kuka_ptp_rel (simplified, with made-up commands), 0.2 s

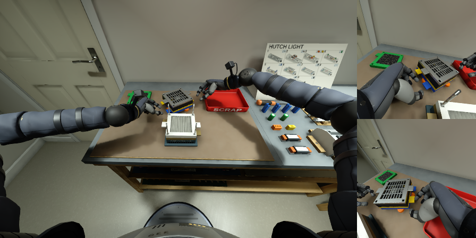R joints 90 45 -96 79 128 -40 14, 631 -113 84, -26 67 -70, 95 31 -6, 14, tips 16 27 125, 15 67 125, 7 44 75, -10 40 66, -21 39 59. L joints 86 54 -101 123 24 -46 133, 554 92 62, 26 -69 -67, -95 -32 -4, 15, tips 15 -25 124, 15 -66 125, 6 -44 75, -10 -40 66, -21 -39 59. Torso joints 615. Base. Head 0 48. Camera 129 0 465, 67 0 -74, 0 -100 0

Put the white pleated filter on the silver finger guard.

R: PTP_REL {A1 5.62, A2 8.01, A3 -5.74, A4 14.55, A5 -8.01, A6 6.61, A7 12.98}
R: GRIP(7.9)
R: SET_thumb({thumb_x 0.1, thumb_y 3.4, thumb_z 0.0})
R: SET_index({index_x 0.1, index_y -2.5, index_z 0.0})
L: PTP_REL {A1 2.68, A2 3.58, A3 -1.42, A4 3.45, A5 4.40, A6 3.66, A7 -4.59}
L: GRIP(9.2)
L: SET_thumb({thumb_x 0.0, thumb_y -2.2, thumb_z 0.0})
L: SET_index({index_x 0.1, index_y 3.2, index_z 0.0})
SET_torso({t1 -1.1})
